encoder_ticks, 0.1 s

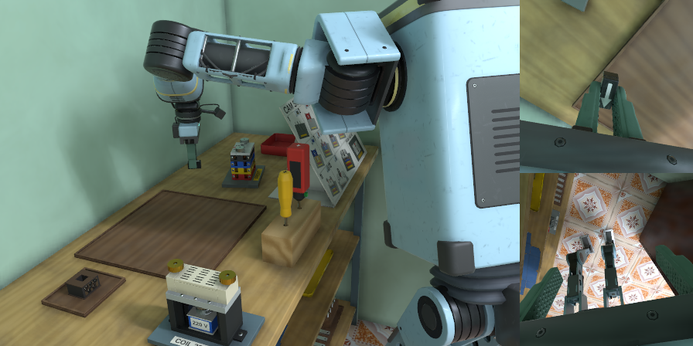R joints 101 37 -57 131 -77 116 -85, 330 -157 301, 0 0 -100, 0 -100 0, 110. L joints -41 113 35 86 103 -63 -86, 466 532 109, 0 2 -100, -99 12 0, 15. Torso joints 459. Base. Camera -723 545 572, 91 -15 -39, -18 -98 -4
3197,2469,1403,3542,1177,3363,1082,110,1581,3338,2446,3027,3224,1326,1071,15,459,0,0,2048

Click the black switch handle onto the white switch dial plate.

3197,2470,1404,3542,1176,3362,1081,110,1561,3424,2476,3025,3263,1325,1089,0,459,0,0,2048
